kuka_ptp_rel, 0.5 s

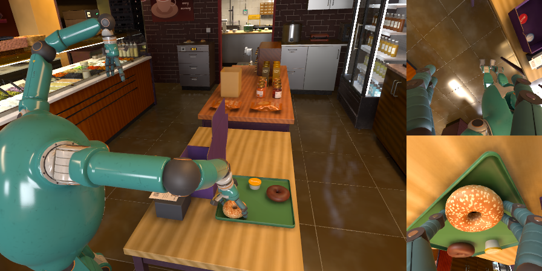R joints 78 82 -89 99 77 -46 -48, 520 -385 24, 35 2 -94, -2 100 1, 87, tips 0 -52 146, 12 54 146, -12 51 146. L joints -19 146 56 77 137 -106 120, 395 284 466, 0 0 -100, 0 -100 0, 126, tips 0 75 145, 12 -74 147, -12 -74 147. Torso joints 474. Base. Camera -91 -983 751, 56 71 -43, 77 -63 -4

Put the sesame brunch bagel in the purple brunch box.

R: PTP_REL {A1 4.63, A2 7.25, A3 3.22, A4 5.84, A5 7.03, A6 -8.57, A7 -2.21}
R: GRIP(69.6)
R: SET_thumb({thumb_x 0.0, thumb_y -3.6, thumb_z -0.2})
R: SET_index({index_x 0.0, index_y 4.9, index_z -0.4})
R: SET_middle({middle_x 0.0, middle_y 4.9, middle_z -0.1})
L: PTP_REL {A1 -0.01, A2 -0.05, A3 -0.01, A4 0.07, A5 0.00, A6 0.02, A7 0.01}
